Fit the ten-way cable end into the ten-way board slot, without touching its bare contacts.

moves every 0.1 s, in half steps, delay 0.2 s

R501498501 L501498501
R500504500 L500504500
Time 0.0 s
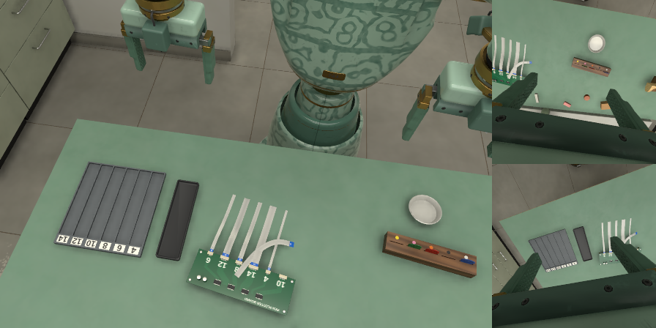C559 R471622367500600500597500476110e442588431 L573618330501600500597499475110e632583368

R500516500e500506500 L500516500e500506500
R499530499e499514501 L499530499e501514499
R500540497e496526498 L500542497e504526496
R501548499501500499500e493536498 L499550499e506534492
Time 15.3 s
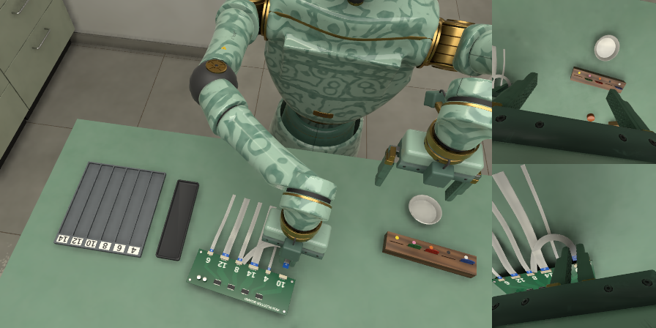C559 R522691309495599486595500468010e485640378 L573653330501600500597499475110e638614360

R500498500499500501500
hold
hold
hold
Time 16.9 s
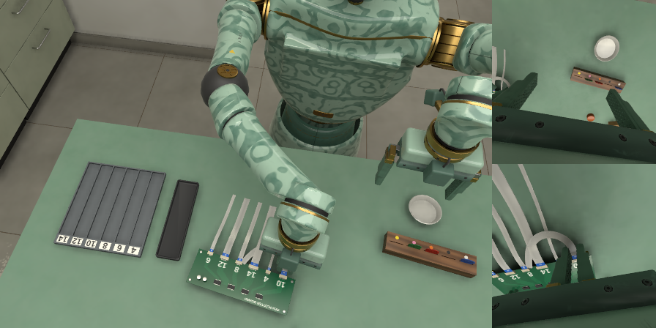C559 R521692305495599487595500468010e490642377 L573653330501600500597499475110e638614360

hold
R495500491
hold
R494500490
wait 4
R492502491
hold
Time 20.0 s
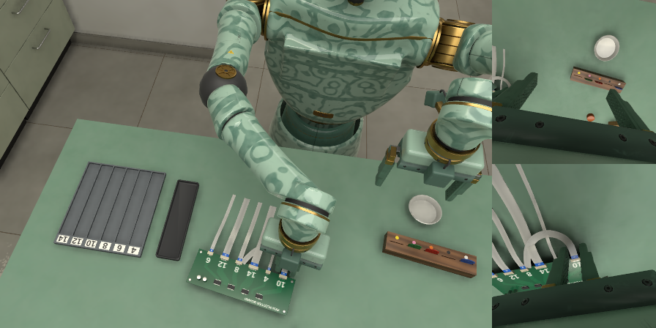C559 R521692305495599486595500468018e489642377 L573653330501600500597499475110e638614360

R504462510499500501507
R503444516
R506434522500500500507
R507430526
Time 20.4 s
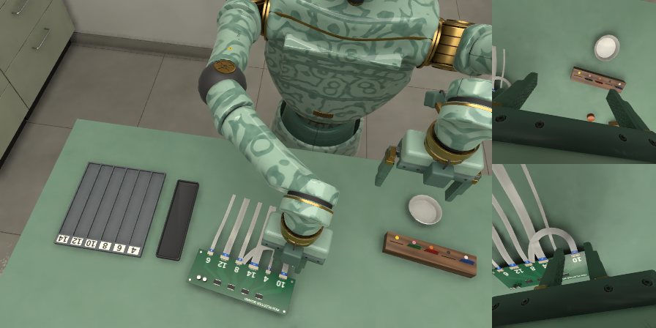C559 R522686306494599485595501468032e489639377 L573653330501600500597499475110e638614359

R508438525500500500506
R506456519
R505476512
R502490506
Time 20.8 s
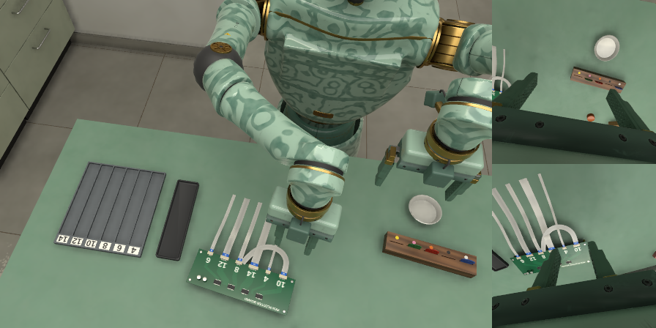C559 R523673311495599485595500468045e488631380 L573653330501600500597499475110e638614359

hold
hold
hold
hold
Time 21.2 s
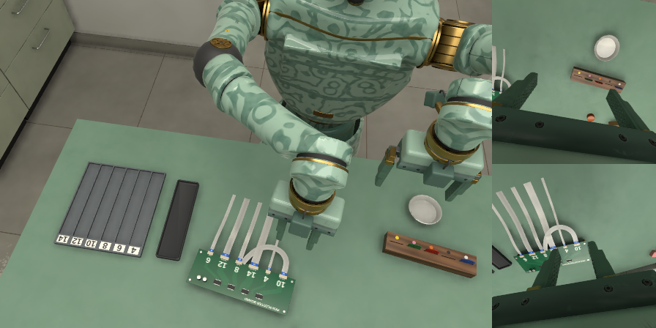C559 R524671312495599485595500468045e488629380 L573653330501600500597499475110e638614359

R499500501
hold
hold
hold
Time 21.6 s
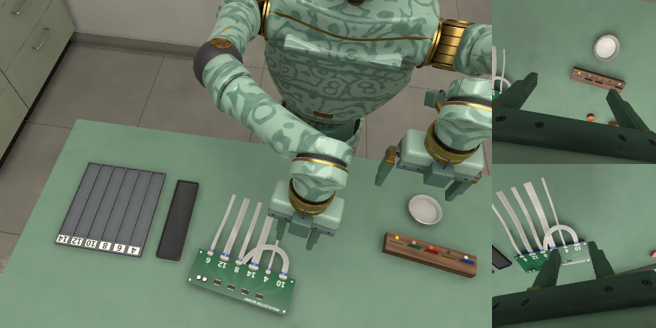C559 R523671312495599485595500468045e488629380 L573653330501600500597499475110e638614360

hold
hold
hold
hold
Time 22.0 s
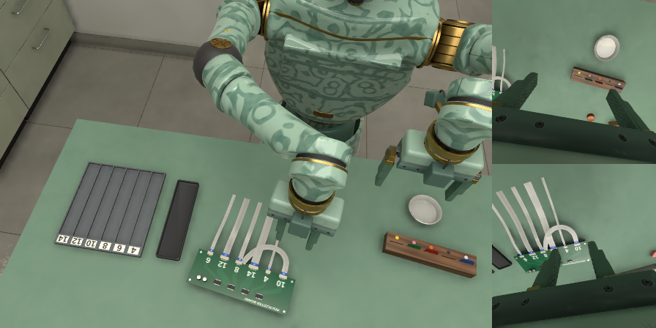C559 R523671312495599485595500468045e488629380 L573653330501600500597499475110e638614360

done
